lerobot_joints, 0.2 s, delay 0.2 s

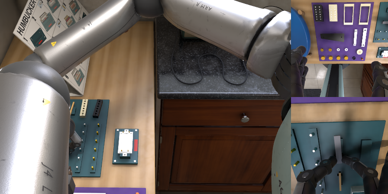R joints 93 40 -114 83 -67 3 126, 591 -289 19, 4 0 -100, 99 13 4, 8, tips 0 -14 145, 23 98 134, 0 11 146, -23 98 134. L joints 130 4 -116 98 -62 37 -86, 485 -28 256, 0 0 -100, 0 -100 0, 126, tips 0 76 145, 23 -74 147, 0 -74 147, -23 -74 147. Torso joints 719. Base. Camera 311 150 769, 7 -66 -75, -100 -10 0
{"right_j1.pos": 93.1, "right_j2.pos": 40.0, "right_j3.pos": -113.7, "right_j4.pos": 83.1, "right_j5.pos": -66.9, "right_j6.pos": 3.4, "right_j7.pos": 126.1, "right_grip.pos": 6, "right_thumb_x.pos": 0.0, "right_thumb_y.pos": -13.9, "right_thumb_z.pos": 144.8, "right_index_x.pos": 23.0, "right_index_y.pos": 97.6, "right_index_z.pos": 133.5, "right_middle_x.pos": 0.0, "right_middle_y.pos": 11.4, "right_middle_z.pos": 146.2, "right_ring_x.pos": -23.0, "right_ring_y.pos": 97.6, "right_ring_z.pos": 133.5, "left_j1.pos": 130.0, "left_j2.pos": 3.7, "left_j3.pos": -116.0, "left_j4.pos": 97.5, "left_j5.pos": -61.7, "left_j6.pos": 36.5, "left_j7.pos": -86.2, "left_grip.pos": 100, "left_thumb_x.pos": 0.0, "left_thumb_y.pos": 75.7, "left_thumb_z.pos": 144.9, "left_index_x.pos": 23.0, "left_index_y.pos": -74.1, "left_index_z.pos": 146.5, "left_middle_x.pos": 0.0, "left_middle_y.pos": -74.1, "left_middle_z.pos": 146.5, "left_ring_x.pos": -23.0, "left_ring_y.pos": -74.1, "left_ring_z.pos": 146.5, "t1.pos": 719.3, "forward.pos": 0.0, "left.pos": 0.0, "turn_left.pos": 0.0}

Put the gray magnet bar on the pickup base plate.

{"right_j1.pos": 96.3, "right_j2.pos": 42.6, "right_j3.pos": -112.7, "right_j4.pos": 88.8, "right_j5.pos": -70.8, "right_j6.pos": 2.3, "right_j7.pos": 128.5, "right_grip.pos": 0, "right_thumb_x.pos": 0.0, "right_thumb_y.pos": -7.8, "right_thumb_z.pos": 142.4, "right_index_x.pos": 23.0, "right_index_y.pos": 90.2, "right_index_z.pos": 139.8, "right_middle_x.pos": 0.0, "right_middle_y.pos": 1.6, "right_middle_z.pos": 142.6, "right_ring_x.pos": -23.0, "right_ring_y.pos": 90.2, "right_ring_z.pos": 139.8, "left_j1.pos": 130.0, "left_j2.pos": 3.7, "left_j3.pos": -116.0, "left_j4.pos": 97.6, "left_j5.pos": -61.7, "left_j6.pos": 36.5, "left_j7.pos": -86.1, "left_grip.pos": 100, "left_thumb_x.pos": 0.0, "left_thumb_y.pos": 75.8, "left_thumb_z.pos": 144.9, "left_index_x.pos": 23.0, "left_index_y.pos": -74.1, "left_index_z.pos": 146.5, "left_middle_x.pos": 0.0, "left_middle_y.pos": -74.1, "left_middle_z.pos": 146.5, "left_ring_x.pos": -23.0, "left_ring_y.pos": -74.1, "left_ring_z.pos": 146.5, "t1.pos": 719.3, "forward.pos": -0.1, "left.pos": 0.1, "turn_left.pos": 0.0}
